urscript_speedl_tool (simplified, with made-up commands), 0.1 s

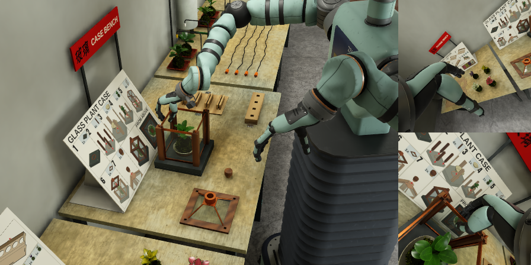R -132 847 1184, -11 99 2, -96 -11 26, 13, tips 13 27 104, 17 52 105, 3 52 105. L 154 556 654, 0 100 0, 100 0 8, 81, tips 13 10 103, 18 -89 104, 3 -89 105. Base. Camera 1007, -1 61 79, 100 2 0

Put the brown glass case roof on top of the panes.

right: speedl(in_tool([0.042, -0.032, -0.092, 0.04, 0.00, -0.16]), a=5)
right: rq_move(190)
right: set_thumb([0.000, -0.046, 0.000])
right: set_index([0.000, 0.046, 0.000])
right: set_middle([0.000, 0.045, 0.000])
left: speedl(in_tool([0.000, 0.000, 0.000, 0.00, 0.00, 0.00]), a=5)
left: rq_move(0)
left: set_thumb([0.000, 0.000, 0.000])
left: set_index([0.000, 0.000, 0.000])
left: set_middle([0.000, 0.000, 0.000])
set_base([0.000, 0.000, 0.00])
